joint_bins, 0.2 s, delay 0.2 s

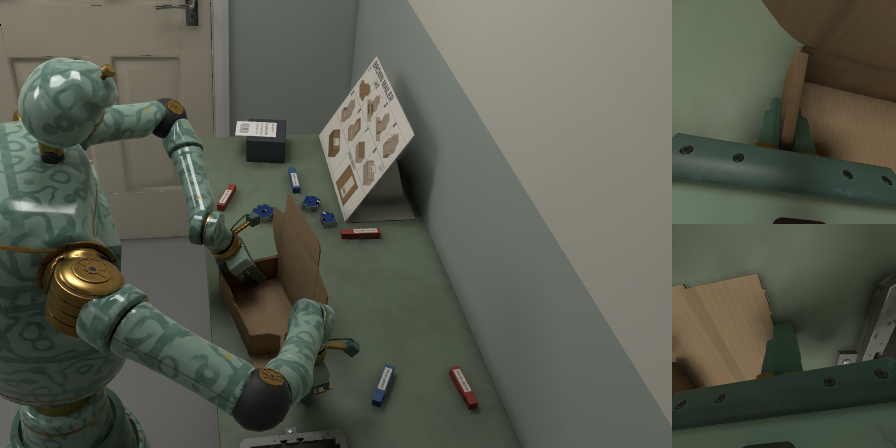R joints 78 51 -97 103 97 -86 82, 443 -262 12, 0 -2 -100, -2 -100 2, 0. L joints 83 28 -115 113 53 -86 130, 473 100 20, 58 -1 -82, -2 -100 0, 9. Torso joints 335. Base. Camera 4 -1158 1245, 36 70 -62, 91 -41 8

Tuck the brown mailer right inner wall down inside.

130 129 128 130 130 126 130 0 128 128 128 128 128 128 128 20 128 128 128 128
